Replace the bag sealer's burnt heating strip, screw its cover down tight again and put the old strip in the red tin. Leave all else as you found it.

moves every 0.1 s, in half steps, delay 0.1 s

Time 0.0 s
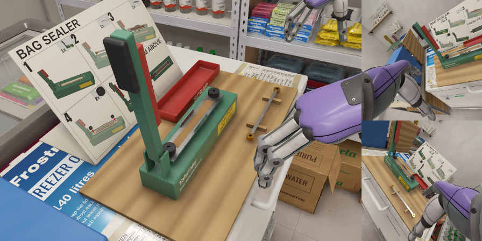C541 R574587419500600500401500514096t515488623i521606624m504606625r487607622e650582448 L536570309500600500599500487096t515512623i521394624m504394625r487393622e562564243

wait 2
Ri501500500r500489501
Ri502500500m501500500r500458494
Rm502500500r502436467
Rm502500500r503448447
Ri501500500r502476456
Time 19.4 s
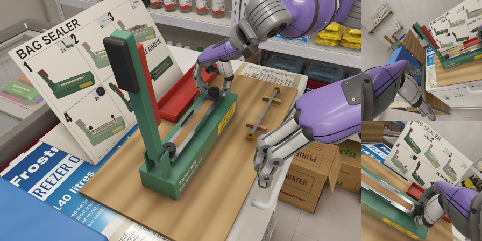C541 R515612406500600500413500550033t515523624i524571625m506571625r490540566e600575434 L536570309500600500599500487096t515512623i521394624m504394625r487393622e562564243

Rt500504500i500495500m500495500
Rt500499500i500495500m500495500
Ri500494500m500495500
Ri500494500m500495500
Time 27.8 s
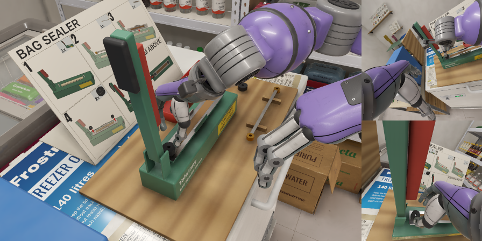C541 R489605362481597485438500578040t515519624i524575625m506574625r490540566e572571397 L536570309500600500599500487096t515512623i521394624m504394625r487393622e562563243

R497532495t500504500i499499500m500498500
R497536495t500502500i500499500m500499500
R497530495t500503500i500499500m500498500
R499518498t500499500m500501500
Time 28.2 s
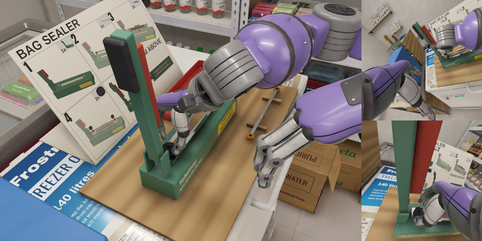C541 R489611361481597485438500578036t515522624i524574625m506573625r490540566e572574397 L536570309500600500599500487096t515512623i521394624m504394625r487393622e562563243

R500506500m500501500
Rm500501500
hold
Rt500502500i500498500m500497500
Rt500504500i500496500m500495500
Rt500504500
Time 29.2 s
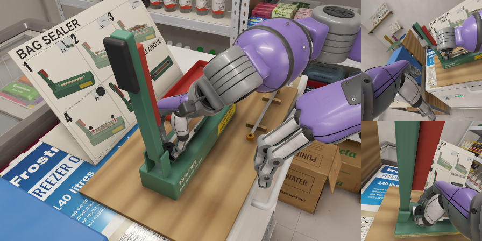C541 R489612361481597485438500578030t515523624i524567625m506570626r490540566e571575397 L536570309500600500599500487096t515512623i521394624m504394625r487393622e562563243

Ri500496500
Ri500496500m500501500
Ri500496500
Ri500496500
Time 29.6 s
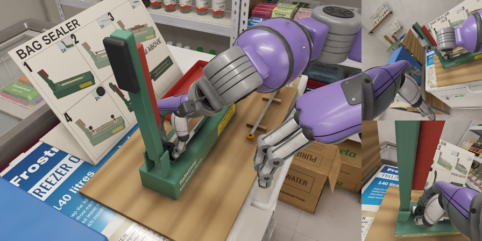C541 R489612361481597485438500578029t515522624i524563625m506570625r490540566e571575397 L536570309500600500599500487096t515512623i521394624m504394625r487393622e562563243

Rt500504499i499499499m500499500
Rt501511498i499496498m500496499r500500498
Rt501514497i499495498m500495499r500500497
R500500500500498500500t501512498
R499500503500486500500i499493498m500497499r500500497
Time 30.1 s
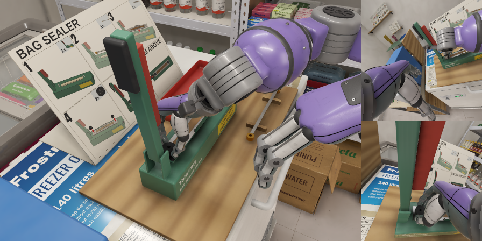C541 R489612361481597485438500578024t515525624i524561625m506567624r490540564e571575397 L536570309500600500599500487096t515512623i521394624m504394625r487393622e562563243

R499500503498470501500t501513497i498491497m500497499r500500497e513498532
R497500504498462501500t501516496i498490497m500496499
R498498505500462500500t501518495i498489497m500496499r500500497
R498498505500460500500t501521494i498487496m499495499
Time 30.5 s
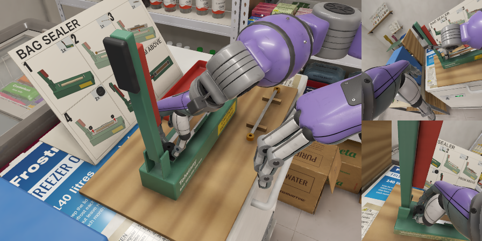C541 R489612360484597482425500566020t515527624i524561625m506564623r490540561e573575402 L536570309500600500599500487096t515512623i521394624m504394625r487393622e562564243

R498500505500460500500t502524492i498486495m499494498r500501497
R498500505500462500500t502525491
R498500505500462500500t502527491i497483494m500492497r500501498
R496500506498462501500r500501498
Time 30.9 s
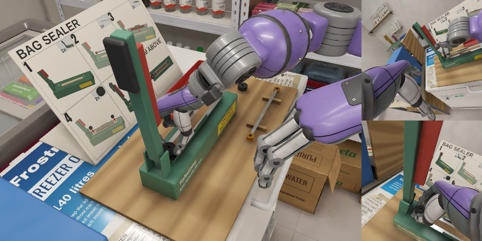C541 R489612360491597478409500541019t516528624i524560625m506562623r490541558e576577407 L536570309500600500599500487096t515512623i521394624m504394625r487393622e562564243

R496500506498464501500e510502515
R498500505500478500500
hold
hold
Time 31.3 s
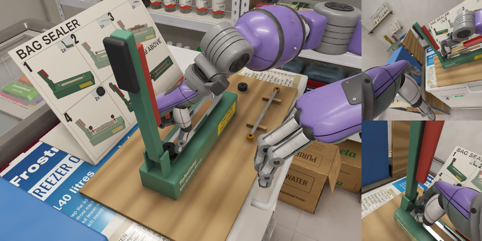C541 R489612360496597476402500518018t516528624i525560626m506562623r490542556e577578410 L536570309500600500599500487096t515512623i521394624m504394625r487393622e562563243

hold
R503500516500514500500t500514496i498491497m500496498
R509500524500530500500t500501500i500499500m500499500
R521500525500538500500t500499500i499500500m500501500
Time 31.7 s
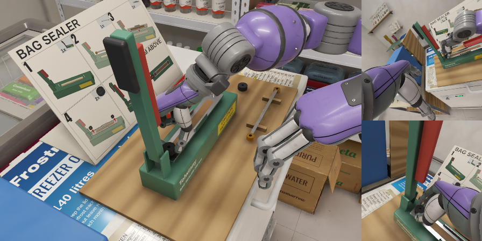C541 R489612361494597476403500524019t517528624i526562626m506562623r490542556e577578410 L536570309500600500599500487096t515512623i521394624m504394625r487393622e562563243

R528500518502538499500t498497500i499499499m500502500
R511502481502530499500t499496500i498497498m500504500
R482502449502522499500t500496500i498496498m500504500
R453500462500510500500t500494500i498504498m500509501r500499504
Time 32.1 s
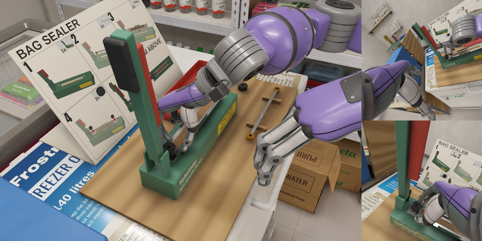C541 R491612362488597479412500548026t516525624i526569627m506564623r490542556e577576410 L536570310500600500599500487096t515512623i521394624m504394625r487393622e562563243

R441500497t500496500i498506498m500507501r500498506
R475500523i499507500m500505502r500498508e497494495
R517500532t499500500m500501501
R523498544i500500501r500500504
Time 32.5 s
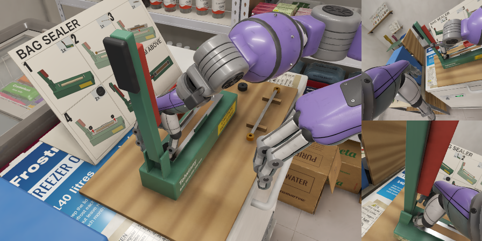C541 R484612360488597479413500550038t520519624i524573625m506573625r490540563e573576401 L536570309500600500599500487096t515512623i521394624m504394625r487393622e562564243

R516498552t492503500
R529500528t491509499
R543502484t494511499r500500501
R521500450t500503500
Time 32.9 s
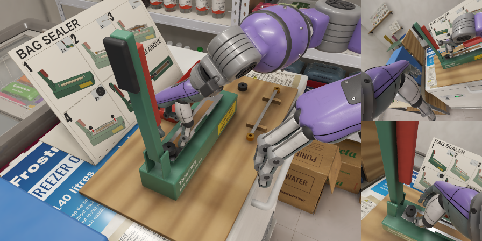C541 R489612367487597479413500550038t514519625i524573626m506572625r490540565e577576410 L536570309500600500599500487096t515512623i521394624m504394625r487393622e562564243

R481498442t502500500
R448500469t503498500e470494441
R439500507e479496455
R477500526e498496496
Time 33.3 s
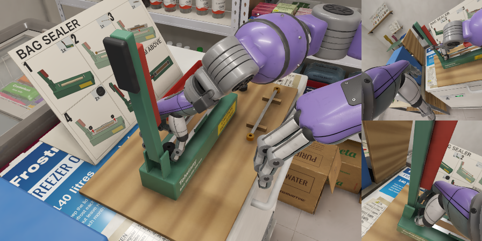C541 R485612358488597479413500550036t515522624i524573626m506572625r490540566e573576402 L536570309500600500599500487096t515512623i521394624m504394625r487393622e562564243

R518500533e514500533
R524500546t497502500e522504547
R516500552t492503500
R528500527t491509499
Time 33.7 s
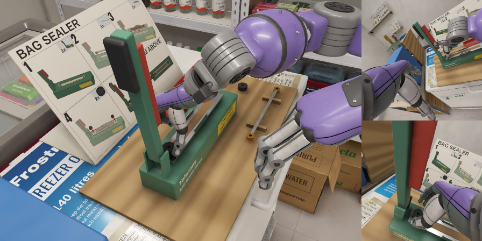C541 R487612364488597479413500550045t520513625i524573626m506572625r490540566e575576405 L537570309500600500599500487096t515512623i521394624m504394625r487393622e562564243

R543500484t494511499
R522500452t500503500
R482498444t502500500
R449500471t503498500
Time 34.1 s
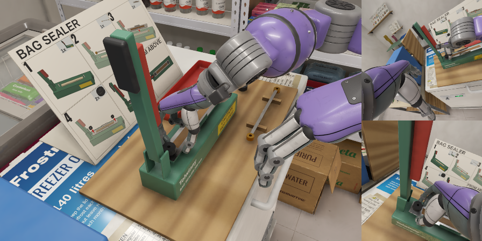C541 R492612362487597479413499550034t512523624i524573626m506572625r490540566e577576409 L536570309500600500599500487096t515512623i521394624m504394625r487393622e562564243

R438500505e478494453
R474500525
R517498532
R522500547
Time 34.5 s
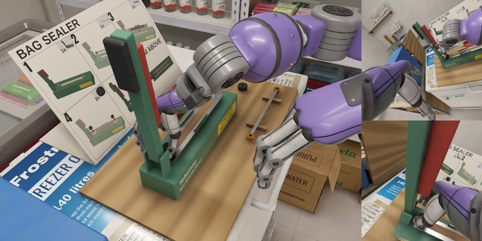C541 R484612360488597479413500550038t520520625i524573626m506572625r490540566e573576401 L536570309500600500599500487096t515512623i521394624m504394625r487393622e562563243

R517500554t493503500
R529500528t490509499
R544500486t494512499
R522500452t499503499e495492489
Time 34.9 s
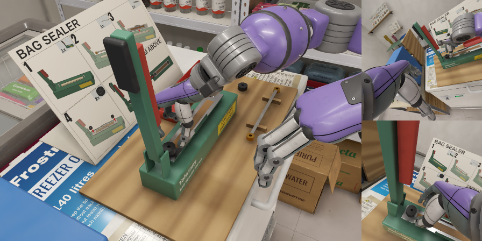C541 R489612367487597479413499550038t515519625i524573626m506572625r490540566e577577409 L536570309500600500599500487096t515512623i521394624m504394625r487393622e562564243

R482500444t502500500
R449500471t502498500
R438500505
R474500525t501499500
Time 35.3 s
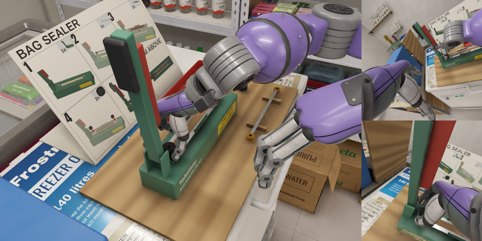C541 R485612358488597479413500550035t514522624i524573626m506572625r490540566e574576403 L536570309500600500599500487096t515512623i521394624m504394625r487393622e562564243

R516500534
R522500547t498502500
R516500552t493503500
R529500528t491509499e522494538
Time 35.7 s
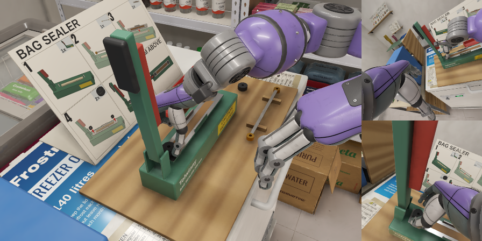C541 R486612363488597479413500550043t522514625i524573626m506572625r490540566e575577405 L536570309500600500599500487096t515512623i521394624m504394625r487393622e562564243

R544502486t494512499
R522500452t499504499
R482498444t501500500
R449500471t502498500
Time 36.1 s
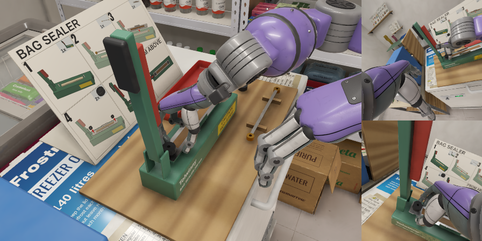C541 R491612360487597479414499550034t513524624i524574626m506572625r490540566e577576409 L537570309500600500599500487096t515512623i521394624m504394625r487393622e562563243

R438502505
R474500525
R518500533
R524500546e522498547
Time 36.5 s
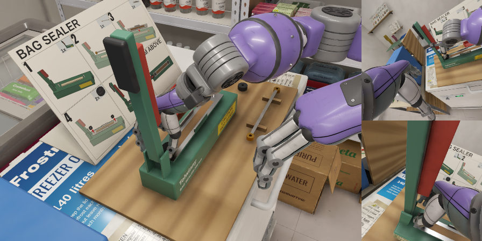C541 R483612359488597479413500550038t517520624i524573626m506572625r490540566e573576401 L536570309500600500599500487096t515512623i521394624m504394625r487393622e562563243

R513498551t493503500e521496539
R510498517t491509499e507498514
R511500473t494512499e497496493
R510502464t498508499
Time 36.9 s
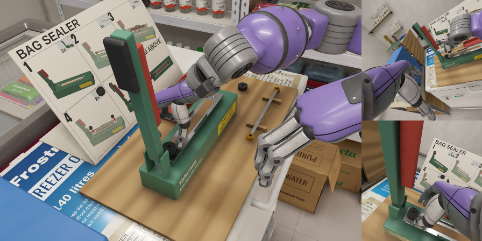C541 R488612365488597479413500550037t512520624i524573626m506572625r490540566e576576408 L536570309500600500599500487096t515512623i521394624m504394625r487393622e562564243

Rt501505499
Rt502503499
Rt503501500
R499500503t503500500
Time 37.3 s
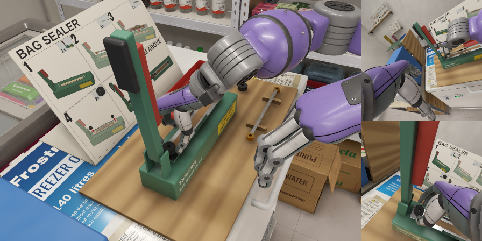C541 R489612361488597479413500550033t512524624i524573626m506572625r490540566e575576406 L536570309500600500599500487096t515512623i521394624m504394625r487393622e562563243

R504498509t503500500
R512500516t503500500
R520500515t502499500
R523500502t501498501
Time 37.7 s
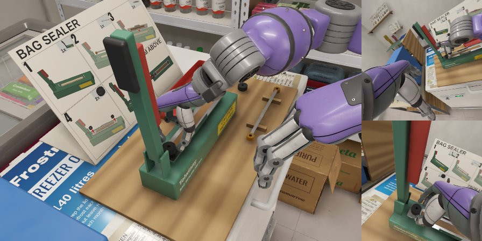C541 R491612364487597479413500550033t515524624i524573626m506572625r490540566e577576408 L536570309500600500599500487096t515512623i521394624m504394625r487393622e562563243

R503500474t500498501
R477500451
R449500471
R438500505
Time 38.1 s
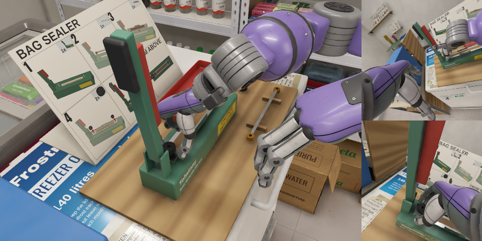C541 R490612359488597479413500550036t515522625i524573626m506572625r490540566e575576406 L536570309500600500599500487096t515512623i521394624m504394625r487393622e562563243

R474500525e497498495
R518500533e514496533
R524500546t497501499e522500547
R517500554t492502499e519500540
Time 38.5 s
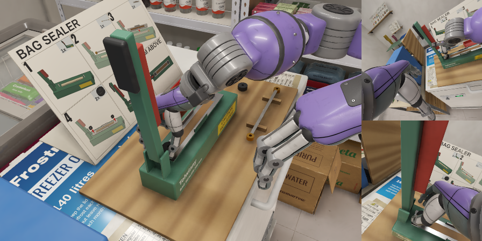C541 R486612361488597479413500550040t523517625i524573626m506572625r490540566e574576403 L536570309500600500599500487096t515512623i521394624m504394625r487393622e562563243

R529500528t490508498
R544500486t493511498
R522502452t499504500
R481498442t502500501
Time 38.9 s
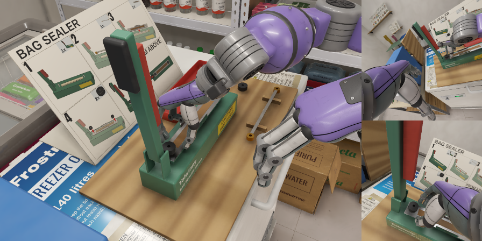C541 R492612364487597479413499550035t512522623i524573626m506572625r490540566e578576411 L536570309500600500599500487096t515512623i521394624m504394625r487393622e562563243

R448500469
R439500507
R475500527e498496496
R518500533
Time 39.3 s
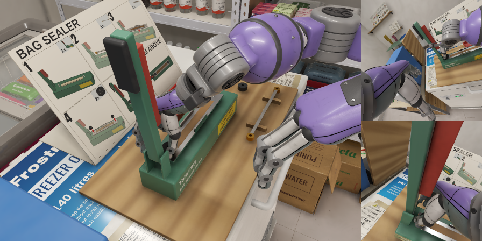C541 R483612359488597479413500550037t516520625i524573626m506572625r490540566e572576400 L536570309500600500599500487096t515512623i521394624m504394625r487393622e562563243

R524500546
R517500554t492503499
R529500528t490509498
R543500488t493512498
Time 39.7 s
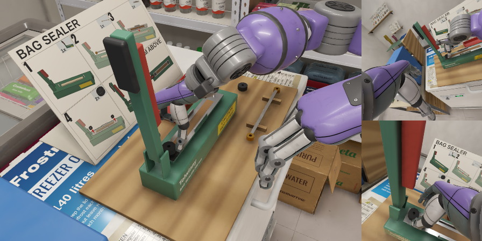C541 R488612367487597479414500550041t516516625i524573626m506572625r490540566e576576407 L537570309500600500599500487096t515512623i521394624m504394625r487393622e562564243

R523500451t499504499
R484500443t502499500e477492456
R449500471t503498501e474490446
R436500506
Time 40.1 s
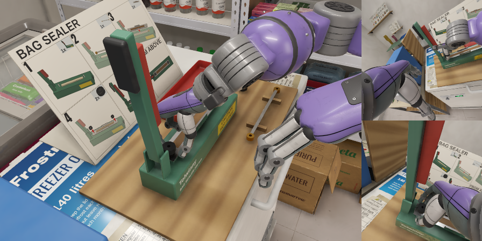C541 R489612358488597479413500550035t514523624i524573626m506572625r490540566e575576406 L536570309500600500599500487096t515512623i521394624m504394625r487393622e562564243

R475500527
R518500533
R524500546
R517500554t492503499
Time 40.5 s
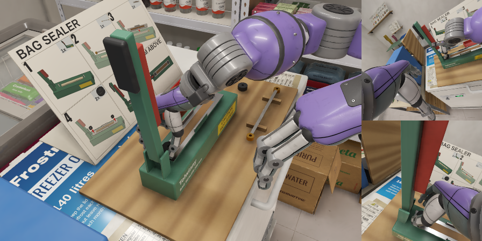C541 R485612361488597479413500550038t522519625i524573626m506572625r490540566e574576403 L536570309500600500599500487096t515512623i521394624m504394625r487393622e562563243

R529500528t490509499
R543500488t493512498
R522500452t499504499e495490489
R484500443t502500500
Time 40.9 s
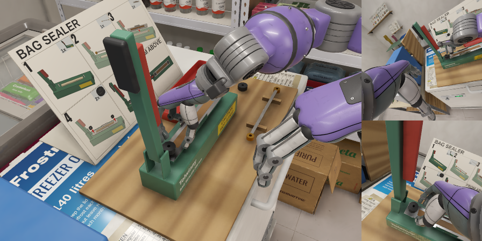C541 R492612364487597479413499550034t512523624i524573626m506572625r490540566e578577410 L536570309500600500599500487096t515512623i521394624m504394625r487393622e562563243

R449500471t503498501
R438502505
R475500527
R516500534
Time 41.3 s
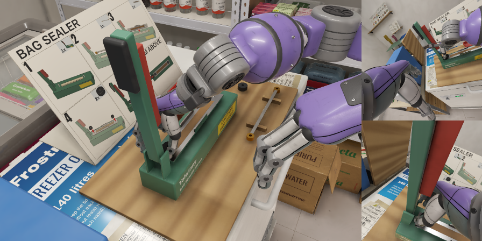C541 R483612359488597479413500550037t516521625i524573626m506572625r490540566e573576400 L536570309500600500599500487096t515512623i521394624m504394625r487393622e562563243

R525500548
R514498553t492502499
R510500517t489508498
R512500474t492512498e497494495
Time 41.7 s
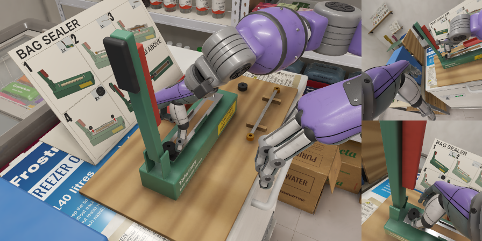C541 R487612366487597479414500550043t516514625i524573626m506572625r490540566e576577407 L537570309500600500599500487096t515512623i521394624m504394625r487393622e562564243

R509500467t497509498e495492489
hold
R502500499t501503500
Rt503502500
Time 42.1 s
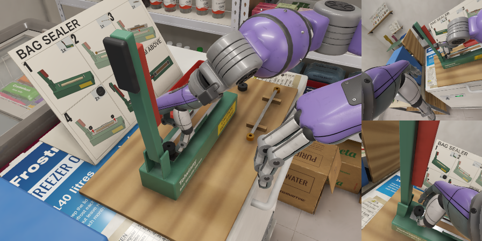C541 R489612361488597479413500550033t511524623i524573626m506572625r490540566e575576406 L536570309500600500599500487096t515512623i521394624m504394625r487393622e562563243

Rt504499501i500496500m500498500
Rt504497501i500494500m500496500
Ri500494500
Ri500493499m500496500
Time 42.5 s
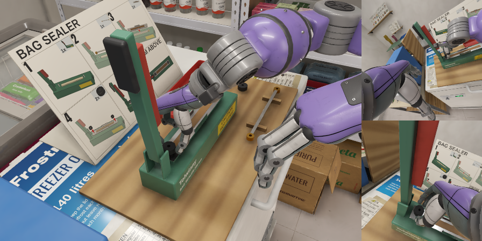C541 R489612361488597479413500550032t513523624i524569626m506570625r490540566e575576406 L536570309500600500599500487096t515512623i521394624m504394625r487393622e562563243

Ri500493499m500496500
Ri500494500m500496500
Ri500496500m500496500
Rm500496500
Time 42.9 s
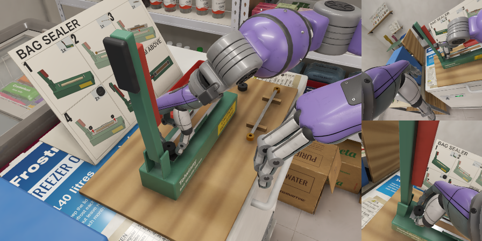C541 R489612361488597479413500550027t515521624i524561625m506565625r490540566e575576406 L536570309500600500599500487096t515512623i521394624m504394625r487393622e562563243

Ri499501500m500496500
Rm500496500
Rm500496500
Rm500496500
